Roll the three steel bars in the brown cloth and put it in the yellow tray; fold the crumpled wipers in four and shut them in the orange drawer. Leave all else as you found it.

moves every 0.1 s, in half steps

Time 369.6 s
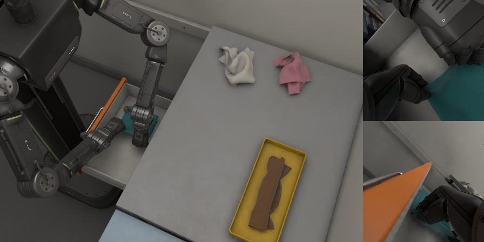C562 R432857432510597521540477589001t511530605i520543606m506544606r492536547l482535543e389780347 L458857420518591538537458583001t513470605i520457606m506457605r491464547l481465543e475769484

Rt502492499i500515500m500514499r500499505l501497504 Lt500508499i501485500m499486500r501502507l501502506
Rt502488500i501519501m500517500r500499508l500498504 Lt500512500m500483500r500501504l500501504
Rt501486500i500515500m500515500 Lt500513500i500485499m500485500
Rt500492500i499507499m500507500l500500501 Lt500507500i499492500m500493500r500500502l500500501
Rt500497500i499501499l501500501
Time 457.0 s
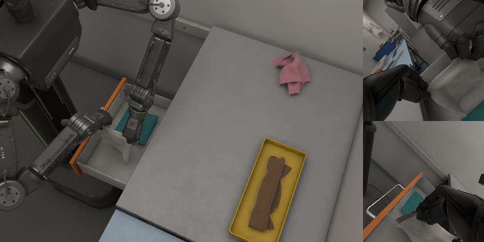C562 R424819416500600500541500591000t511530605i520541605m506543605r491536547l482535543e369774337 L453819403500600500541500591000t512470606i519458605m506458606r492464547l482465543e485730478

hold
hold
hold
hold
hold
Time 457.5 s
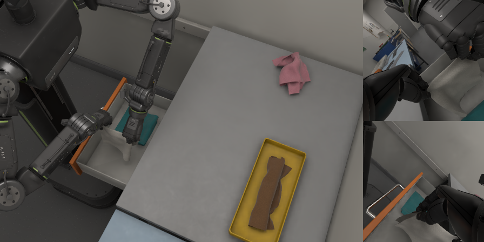C562 R424819416500600500541500591000t511530605i520541605m506543605r491536547l482535543e369774337 L453819403500600500541500591000t512470606i519458605m506458606r492464547l482465543e485730478

hold
R497492497503500503500 L495500497503500503500e499498490
R495486489504500507500 L491500490504500507500e498502484
R492476477506500513500 L486502479506500513500e495520483
R489468468507500519500 L482504472507500519500
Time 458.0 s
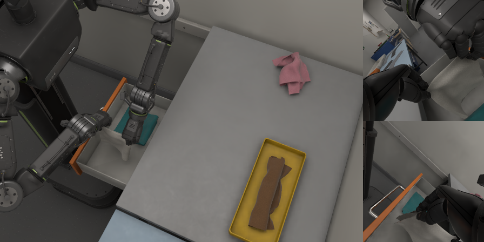C562 R423817414495600502541500591000t511530605i520541605m506543605r491536547l482535543e369772336 L451819401496600502541500591000t512470606i519459605m506458606r492464547l482465543e484730477

R489462460510500522500 L478504467510500522500
R488458458511500526500 L474506466511500524500
R488458458511500526500 L473506464511500526500
R489458460511500526500 L473504464509500526500
R490464465510500522500 L479504470508500523500
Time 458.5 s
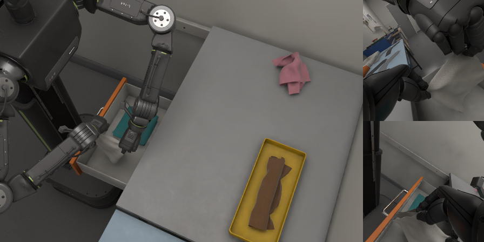C562 R421810406481598509541500591000t511530605i520541605m506543605r491536547l482535543e367764331 L447821395481598509541499591000t512470606i519459605m506458606r492464547l482465543e483742474

R493470475507500517500 L483502478505500517500
L488500487503500510500
R496490495502500506500
hold
R498498501 L499500502
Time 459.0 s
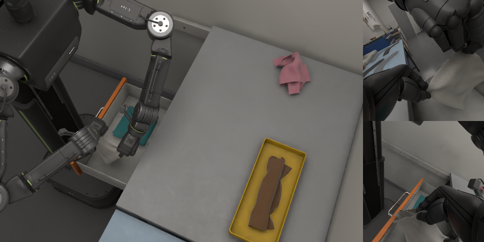C562 R420806403473596512541500591000t511530605i520541605m506543606r491536547l482535543e366761330 L445821392473596512541500591000t512470606i519459605m506458606r492464547l482465543e481747472

hold
hold
hold
hold
L501498504
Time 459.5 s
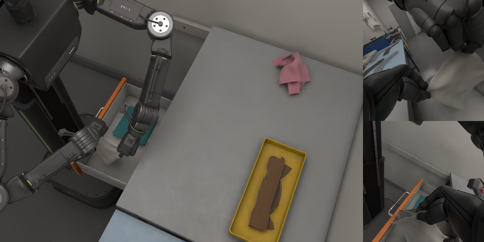C562 R420806403473596512541500591000t511530605i520541605m506543606r491536547l482535543e366761330 L445821392473596512541500591000t512470606i519459605m506458606r492464547l482465543e481747472

hold
hold
L501500502
hold
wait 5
R498488499 L499488498
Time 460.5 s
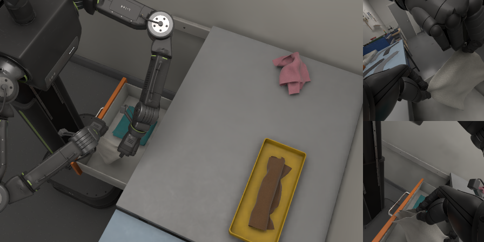C562 R420806403473596512541500591000t511530605i520541605m506543606r491536547l482535543e366761330 L445821392473596512541500591000t512470606i519459605m506458606r492464547l482465543e481747472

R498478494499500498500 L500474494
R498460486 L500454485499500498500e503468487
R499446480499500496500 L500440479499500496500e503460487
R497436476 L501430475e502454483
R496434472497500497500 L500428471499500496500e500458484
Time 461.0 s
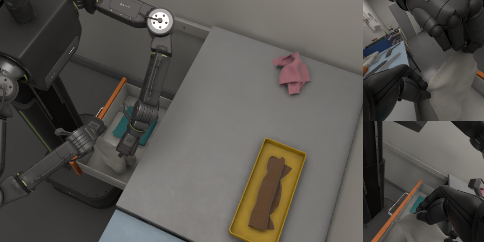C562 R420800400475596512541500591000t511530605i520541605m506543606r491536547l482535543e364756328 L445814389475596512541500591000t512470606i519458605m506458606r492464547l482465543e481741470

R495442466 L496436464e494462472
R491454459 L492448457498500499500e489474461
R485470446499500498500 L487468446498500499500
R480484437 L482480434
R476494430 L478490429
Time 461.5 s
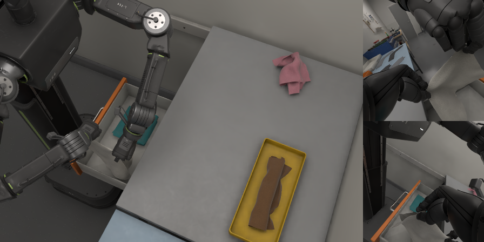C562 R418791392476597511541500591000t511530605i520541605m506543606r491536547l482535543e357748326 L444804380476596511541500591000t512470606i519458605m506458606r492464547l482465543e479736463

R475498426 L475496426499500498500e460534438
R475500426 L473498426e456546438
R475500426 L475500426e450554439
R476502428 L476500428e444556441
R476502430 L479504431e440550442
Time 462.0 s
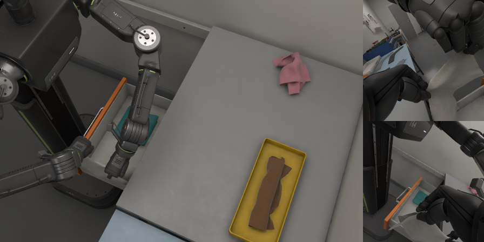C562 R414791377477597511541499591000t511530605i520541605m506543606r491536547l482535543e347738326 L440803365476597511541499591000t512470606i519458605m506458606r492464547l482465543e470744451

R479516439 L480516441e440548450
R483532455 L484532457498500499500e445550459
R491550474 L491550474e451556472
R496564487498500499500 L496564487
R498574494 L498574494
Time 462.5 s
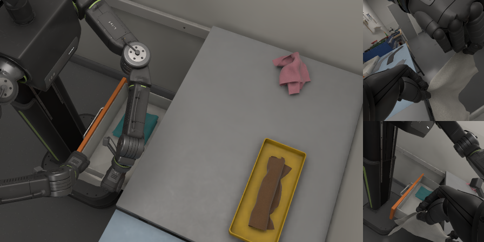C562 R411797367477597511541499591000t511530605i520541605m506543606r491536547l482535543e344736327 L437810355477597511542500591000t512470606i519458605m506458606r492464547l482465543e460754444

R500576500 L498578501
R502572508 L501572510
R505562519 L508562521
R513548540 L515546537499500496500
R522534556498500499500 L523532554
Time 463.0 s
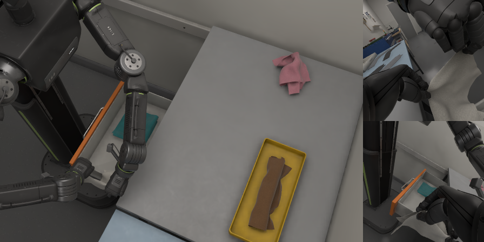C562 R412811368477597511541500591000t511530605i520541605m506543606r491536547l482535543e348743327 L438824356477597510541500591000t512470606i519458605m506458606r492464547l482465543e456762444

R525524568497500497500 L527522567499500496500
R528520571 L528516571
R524514564499500496500 L524512564e538518562
R518512551 L518508551499500498500
R511506532 L513504534
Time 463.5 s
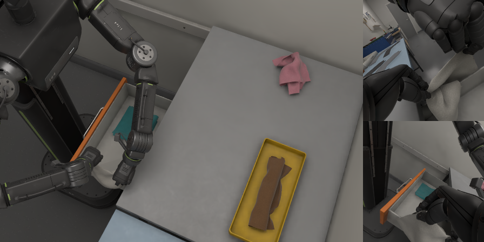C562 R417815380478597509541500591000t511530605i520541605m506543606r491536547l482535543e354752328 L443827368479597510541500591000t512470606i519458605m506458606r492464547l482465543e465766456

L505502519500500500500
hold
L499498504
hold
hold
hold
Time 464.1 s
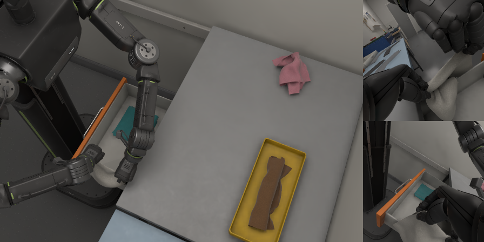C562 R418816382479597510541500591000t511530605i520541605m506543606r491536547l482535543e355753328 L444828370479597510541500591000t512470606i519458605m506458606r492464547l482465543e466766458

hold
R495490497498500501500 L497490497496500501500
R493480490494498502500 L493482490494498502500
R488466480491498505500 L488468480491498505500
R484456473487496506500 L484458473487496506500
R483450469486496508500 L483450469486496508500
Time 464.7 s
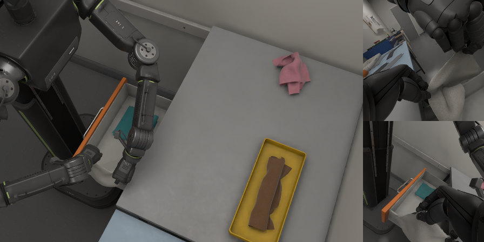C562 R416811378477597505540505592000t511530605i520541605m506543606r491536547l482535543e353750327 L442823367477597505540505591000t512470606i519458605m506458606r492464547l482465543e466766457

R481446468484496509500 L483446467484496509500
R482444466484496509500 L483444467484496509500
R482444466484496509500 L482446466484496509500
R482446464484496509500 L482448464484494509500
R479450462482494509500 L479450462482494509500
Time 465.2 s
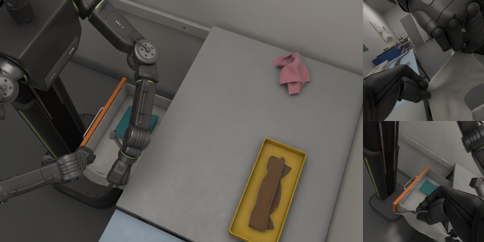C562 R412801371472596494537517592000t511530605i520541605m506543606r491536547l482535543e351743326 L439813359471595494537517592000t512470606i519458605m506458606r492464547l482465543e465765456

R478454458480494510500 L478454458480494510500
R477460454480494512500 L478460456479494508500
R478466456480496510500 L478468458479494508500e480504479
R481472460482494509500e495470497 L479474460481496507500e481500478
R482480466483496507500e497464497 L480480466483496507500e484498480
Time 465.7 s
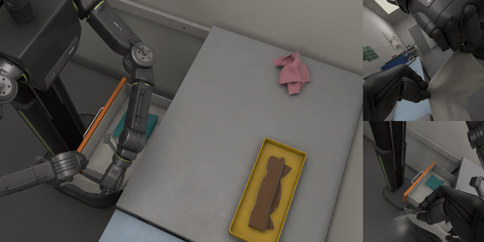C562 R408794362466592480532531590000t511530605i520541605m506542605r491536547l482535543e348738326 L434806350466592481532531590000t512470606i519458605m506458606r492464547l482465543e462765453

R486496471485496506500 L484498471485496506500e482502480
R488516478489498505500 L488516478489496505500
R490540486491498505500 L492538486491498505500
R492556492 L493554491
R495564495495498504500 L495564495494498502500
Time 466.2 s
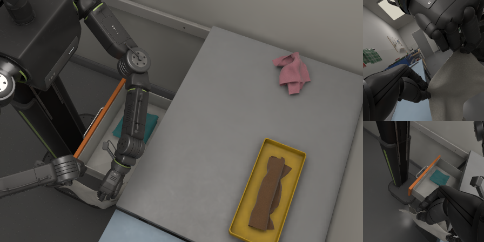C562 R406798357464590474529537588000t511530605i520541605m506542605r491536547l482535543e349736326 L433810346463590475530537588000t512470606i519458605m506458606r492464547l482465543e458768450

R495564497 L496566499e461530488
R496556499496498501500 L496556499496498499500e467520486
R498542501 L498544501e475512486
R497526503 L498526501e483506490
R499512502
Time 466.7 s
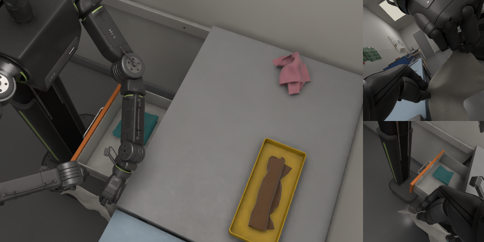C562 R406808356463589472528539588000t511530605i520541605m506542605r491536547l482535543e351739326 L432821345463589472529539587000t512470606i519458605m506458606r492464547l482465543e452772448

hold
hold
hold
hold
hold
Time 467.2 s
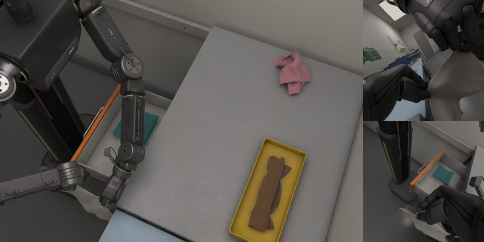C562 R406809356463589472528539588000t511530605i520541605m506542605r491536547l482535543e351739326 L432821345464589472529539587000t512470606i519458605m506458606r492464547l482465543e451772448

L499496504
hold
hold
hold
hold
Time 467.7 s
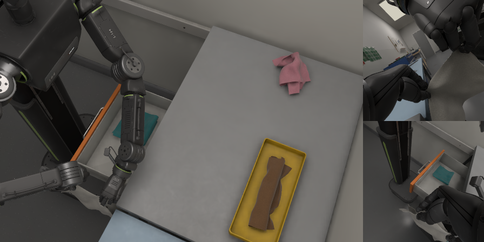C562 R406809357463589472528539588000t511530605i520541605m506542605r491536547l482535543e351739326 L432821345464589472529539587000t512470606i519458605m506458606r492464547l482465543e452772448

hold
hold
hold
hold
hold
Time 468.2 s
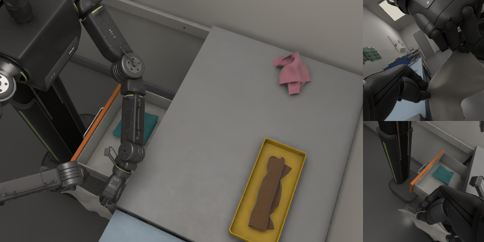C562 R406809356463589472528539588000t511530605i520541605m506542605r491536547l482535543e351739326 L432821345464589472529539587000t512470606i519458605m506458606r492464547l482465543e452772448

hold
hold
hold
hold
hold
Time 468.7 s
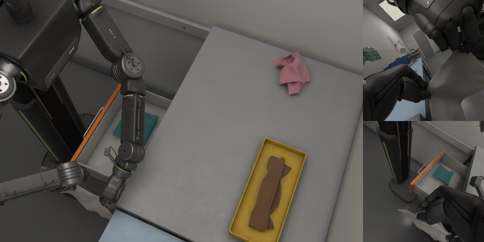C562 R406809356463589472528539588000t511530605i520541605m506542605r491536547l482535543e351739326 L432821345464589472529539587000t512470606i519458605m506458606r492464547l482465543e452772448

hold
hold
hold
hold
hold
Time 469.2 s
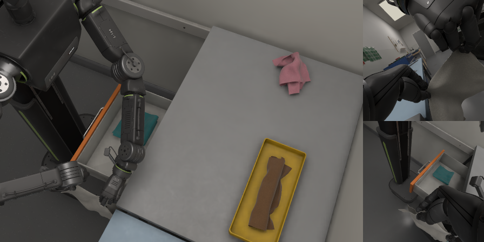C562 R406809356463589472528539588000t511530605i520541605m506542605r491536547l482535543e351739326 L432821345464589472529539587000t512470606i519458605m506458606r492464547l482465543e452772448

hold
hold
hold
hold
hold
hold
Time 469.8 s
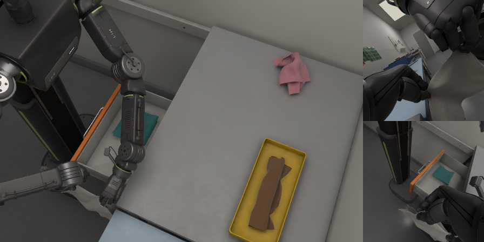C562 R406809356463589472528539588000t511530605i520541605m506542605r491536547l482535543e351739326 L432821345464589472529539587000t512470606i519458605m506458606r492464547l482465543e452772448

hold
hold
hold
hold
hold
hold
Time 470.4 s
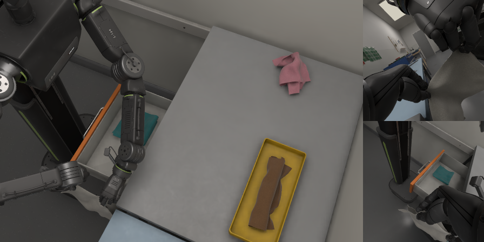C562 R406809356463589472528539588000t511530605i520541605m506542605r491536547l482535543e351739326 L432821345464589472529539587000t512470606i519458605m506458606r492464547l482465543e452772448

hold
hold
hold
hold
hold
R500504508 L500504506
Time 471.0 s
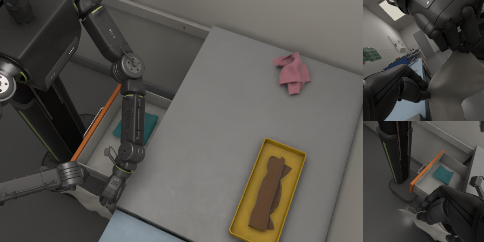C562 R406809356463589472528539588000t511530605i520541605m506542605r491536547l482535543e351739326 L432821345464589472529539587000t512470606i519458605m506458606r492464547l482465543e452772448

R501512512 L499512513
R501524520498500499500 L501524518
R503534526 L503530526
R503534534499502496500 L507528533499500498500
R507528540501502496500 L509522541499500496500
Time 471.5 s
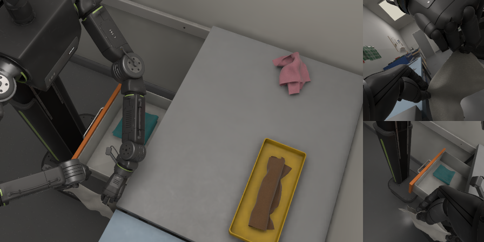C562 R406813359464589471528540587000t511530605i520541605m506542605r491536547l482535543e353742326 L432825347464589472529539587000t512470606i519458605m506458606r492464547l482465543e452775451

R509520547 L511514547501500496500
R512514551503500495500 L512508551501502496500
R513512554502500493500 L514504552503502495500
R513512554502500493500 L515504554503502495500e537496544
R511512555502502493500 L515504554503502495500e537494544
